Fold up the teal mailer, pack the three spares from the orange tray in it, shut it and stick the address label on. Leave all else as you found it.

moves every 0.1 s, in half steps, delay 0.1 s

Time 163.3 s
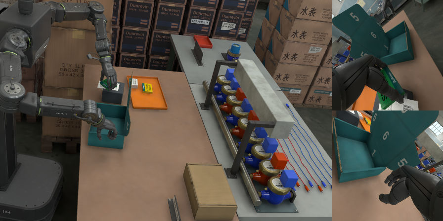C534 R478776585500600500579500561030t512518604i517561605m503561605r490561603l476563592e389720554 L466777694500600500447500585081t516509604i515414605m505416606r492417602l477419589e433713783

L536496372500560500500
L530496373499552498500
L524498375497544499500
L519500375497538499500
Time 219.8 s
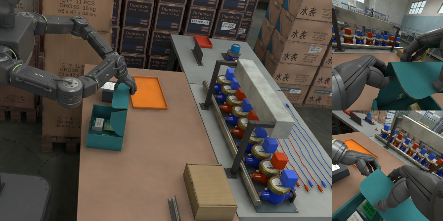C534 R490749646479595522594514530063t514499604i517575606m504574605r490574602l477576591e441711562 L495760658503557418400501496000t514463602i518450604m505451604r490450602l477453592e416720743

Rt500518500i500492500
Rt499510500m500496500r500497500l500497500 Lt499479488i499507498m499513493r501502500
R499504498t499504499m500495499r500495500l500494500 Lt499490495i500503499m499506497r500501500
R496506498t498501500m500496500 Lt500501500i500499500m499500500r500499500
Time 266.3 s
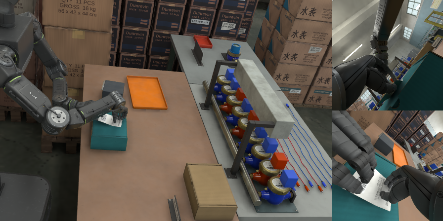C534 R486786632500600501521499598019t514525603i517555605m504556604r489559603l477561592e430744558 L465780625585552497451583527032t513483605i518439605m503438605r490438602l476437592e398772706

L436490502e437526501
L450492503
L471496502
R499514498
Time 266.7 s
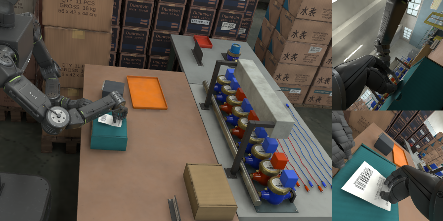C534 R486786632500600501521499598019t514524603i517555605m504556604r489559603l477561592e430743558 L456779625585552497451583527032t513483605i518439605m503438605r490438602l476437592e389776707

hold
hold
hold
R499514498497494499500 L489488540499500503500
R499514498497486499500 L483478579500502507500
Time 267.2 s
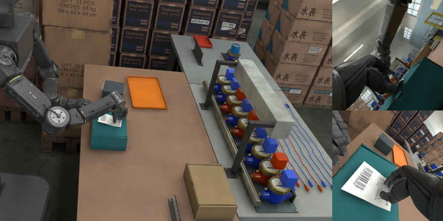C534 R486786632500600501521499598019t514524603i517555605m504556604r489559603l477561592e430743558 L455778625586552497451583527032t513483605i518439605m503438605r490438602l476437592e388776707

R499514498497482499500 L483472614499504517500
R499514498498480501500 L492472627498508527500
L505474633498510539500
L515476634498514546500
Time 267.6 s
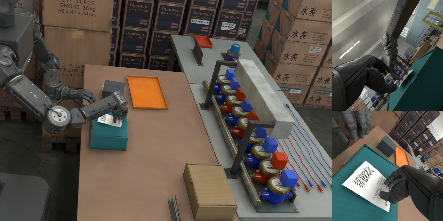C534 R486786632501600501512499599020t515524603i517556605m504556604r489559603l477561592e430743560 L453775642580560494444578527032t513483605i518439605m503438605r490438602l476437592e385772721

L522478635498516553500
L523478625496518554500e517350638
L517480588497518544500e550330612
L510484566497510533500e575314583
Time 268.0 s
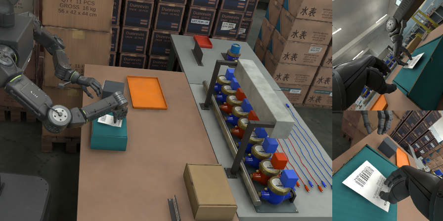C534 R486786632500600501510499599020t515523603i517556605m504556604r489559603l477561592e431743560 L456773662560579487427561533032t513483605i518439605m503438605r490438602l476437592e386755744

L507492545499506524500e587316550
L508496544500500519500e583316528
L507498542501500516500e572328507
L508498544501500516500e558340495
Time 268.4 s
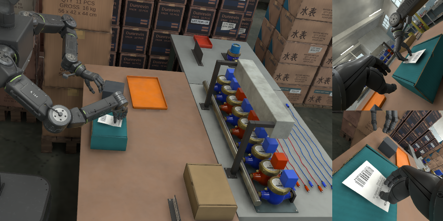C534 R486786632500600501510499599020t515523603i517556605m504556604r489559603l477561592e431743560 L457771668549586483422552535032t513483605i518439605m503438605r490438602l476437592e398728754

Re497506502 L510496543502500515500e544354487
L511494540502502515500e527378486
L509494537503502512500e517402485
L507496526e510432489
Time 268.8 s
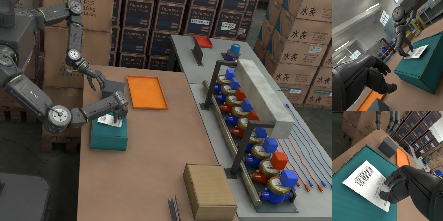C534 R486786632500600501510499599020t515523603i517556605m504556604r489559603l477561592e431743560 L458771675542589482418545536032t513483605i518439605m503438605r490438602l476437592e405705754

L504496514501500506500e505464492
hold
hold
L500500500
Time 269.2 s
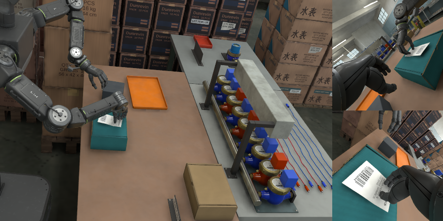C534 R486786632500600501510499599020t515523603i517556605m504556604r489559603l477561592e431743560 L458771677539590483417543536032t513483605i518439605m503438605r490438602l476437592e406697753

hold
R496508498
R496490498
R493474497
R482468497498506501500
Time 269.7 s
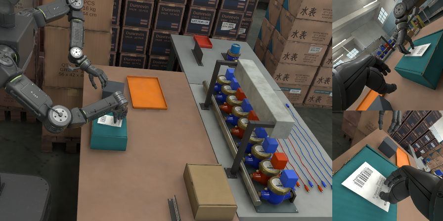C534 R486785632500600501510499599022t513522604i517557605m504557605r489559603l477561592e431743560 L459771678539591483417542536032t513483605i518439605m503438605r490438602l476437592e406697753

R466470498499514498500t499498501
R450482495499518498500i500501500
R444498497500516500500
R456522497
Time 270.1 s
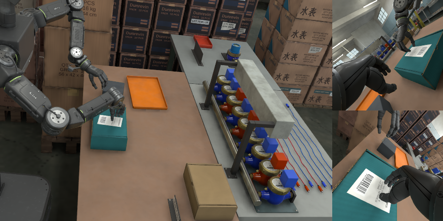C534 R482781632501600500517500599026t512520605i517558605m503558605r489559603l477561592e429743556 L458771678539591483417542536032t513483605i518439605m503438605r490438602l476437592e406697753

R473540498501506502500e484514489 L499500498
R486540499
R494526499500502500500
hold
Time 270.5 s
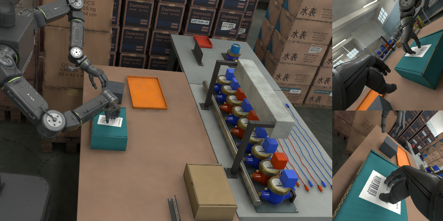C534 R477786632500600500520500598026t512520605i517558605m503558605r489559603l477561592e426745553 L458771677539591483417542536032t513483605i518439605m503438605r490438602l476437592e406697753

hold
Ri501500500
Rt501501500
hold
Rm500501500
R496508498t502501499
R496490498m500501501
R486474497500496500500
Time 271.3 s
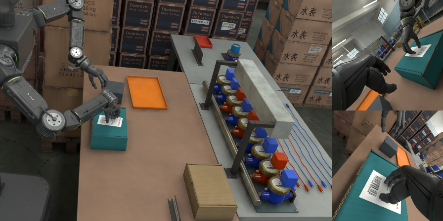C534 R477786632500600500521500598026t512520604i518559605m504558605r489559603l477561592e426744553 L458771677539591483417542536032t513483605i518439605m503438605r490438602l476437592e406697753

R458470497500482500500t500500501
R433478499500470500500
R436508499500472500500
R455532500t499500500
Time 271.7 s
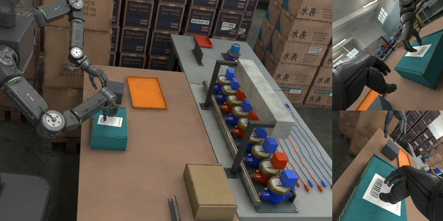C534 R473783632500600500514500599026t513520605i518559605m504559606r489559603l477561592e426744551 L459771677539591483417542536032t513483605i518439605m503438605r490438602l476437592e406697753

R477534498
R490524499
hold
hold
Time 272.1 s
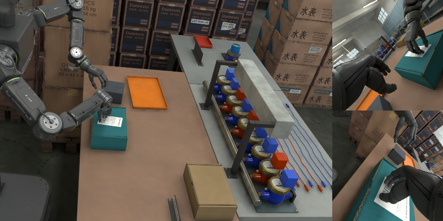C534 R468786632501600500506500600026t513520605i518559605m503559605r489559603l477561592e424745549 L458771677539591483417542536032t513483605i518439605m503438605r490438602l476437592e406697753

hold
Rt501499500
R497508499t501493500i499507500m500507500r500506500l500506500
R497504499t501486500i499514500m500513500r500510500l500510500
Rt501483499i499517499m500515500r500510499l501508500
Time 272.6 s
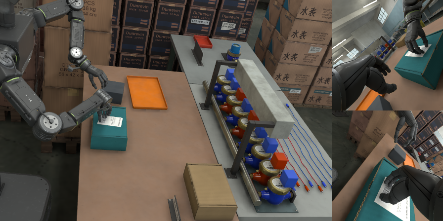C534 R468786632501600500506500600027t512520604i518559605m503559605r489561603l477562592e424745550 L458771677539591483417542536032t513483605i518439605m503438605r490438602l476437592e406697753

Rt501484499i500515499m500514500l501505500
Rt500492499i500510499m500510500r500503500l500503500
Rt500501501i500502501m500509501
Rt500505501i500495501
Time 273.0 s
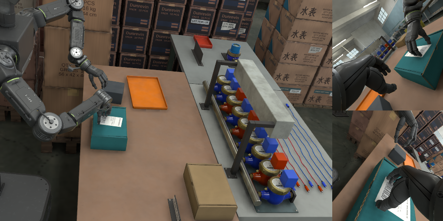C534 R467786632500600500506500600059t513502603i517576604m503572604r489570602l477572592e424746549 L459771677539591483417542536032t513483605i518439605m503438605r490438602l476437592e406697753

Rt500505501m500505502
Ri501495500m500503501
R499500498i501496500m500502501
R500484500t500501500i500498500m500501501
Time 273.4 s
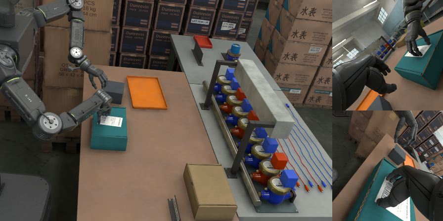C534 R467786632500600501506499600054t513507605i517572605m503575605r489571602l477572592e423746549 L458771677539591483417542536032t513483605i518439605m503438605r490438602l476437592e406697753

R509470499m500502501
R542468500t500507499i500496500m500497500
R579476498t500513499i500493500m500494500
R608486497t500499500i500502500m500498500
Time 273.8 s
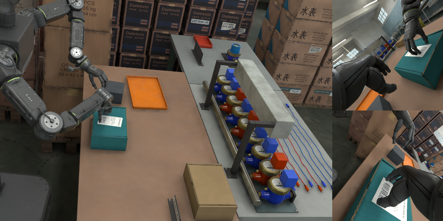C534 R469783632500600500506500600051t513509605i518569605m503576605r489571602l477572592e425744550 L459771677539591483417542536032t513483605i518439605m503438605r490438602l476437592e406697753

R618496497t500496500i500503500m500499500
R591518498t500493500i500505500m500499500
R556536499i500502500
R524536497t500498500
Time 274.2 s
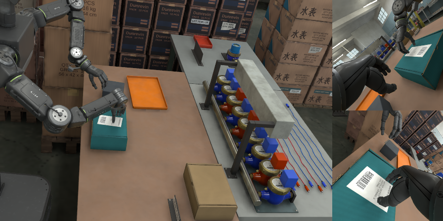C534 R486782632499600500506500600048t513510604i518570605m503572605r489571602l477572592e431741560 L459771678539591483417542536032t513483605i518439605m503438605r490438602l476437592e406697753

hold
hold
hold
hold
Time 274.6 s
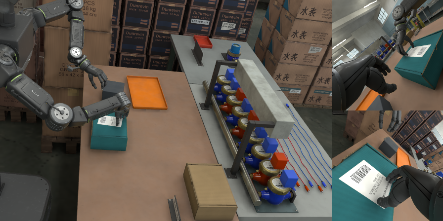C534 R489785632500600501506499600050t513509604i518571605m504571605r489571602l477572592e432742562 L458771678539591483417542536032t513483605i518439605m503438605r490438602l476437592e406697753

hold
hold
R498474489498504501500t500496500i500502500m499502501r500502500l500503500 Lt500502500i500497500m500497500r500497500l500497500
R497440480498508501500t500489500i500509500m499509501r500508500l500505499 Lt500508500i500492500m500492500r500492500l501494500
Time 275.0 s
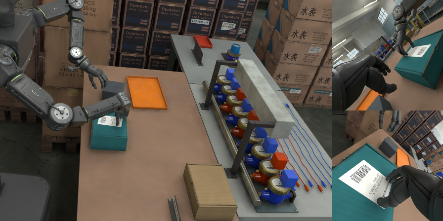C534 R489785632500600501506499600050t513509604i518571605m504571604r489571602l477573592e432742563 L458771678539591483417542536032t513483605i518439605m503438605r490438602l476436592e406697753

R490422457500520500500t500488500i500511500m499512501r500510500l500506498e495470442 Lt500513500i500487500m500487500r500487500l501489500
R481426432500532500500t500493500i500507500m500507500l500506498e479470417 Lt500516500i500484500m500484500r500485500l500487498
R471450400500546500500t500498500i500502500 Lr500489500l500491498
R468472376500556500500 Ll500494498
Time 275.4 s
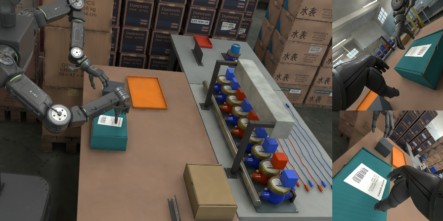C534 R488776625500600500517500599072t513497604i518581605m503582606r489581602l477579590e431739555 L459771678539591483417542536063t513498605i518423606m503423605r490423602l477423591e406697753

R467488363500562500500m500499500
R466494357501564502500
R466496357501566502500
R465496355500566500500
